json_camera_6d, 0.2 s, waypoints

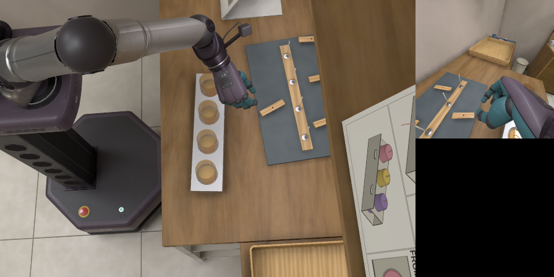R 121 -111 1165, 55 20 81, 15 93 -33, 7, tips 15 29 123, 16 60 124, 6 43 73, -10 40 65, -21 39 59. Base. Camera 2010, -8 -32 -94
{"arm": {"position": [0.121, -0.111, 1.165], "rotation": [0.824, -0.299, -0.481, 0.147, 0.933, -0.329], "gripper": 0.007, "thumb": [0.015, 0.029, 0.123], "index": [0.016, 0.060, 0.124], "middle": [0.006, 0.043, 0.073], "ring": [-0.010, 0.040, 0.065], "little": [-0.021, 0.039, 0.059]}, "base": [0.000, 0.000, 0.000]}

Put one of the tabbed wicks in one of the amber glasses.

{"arm": {"position": [0.180, -0.077, 1.146], "rotation": [0.835, -0.207, -0.510, 0.034, 0.944, -0.327], "gripper": 0.000, "thumb": [0.016, 0.042, 0.120], "index": [0.018, 0.049, 0.121], "middle": [0.006, 0.043, 0.070], "ring": [-0.010, 0.040, 0.062], "little": [-0.021, 0.039, 0.056]}, "base": [0.000, 0.000, 0.000]}
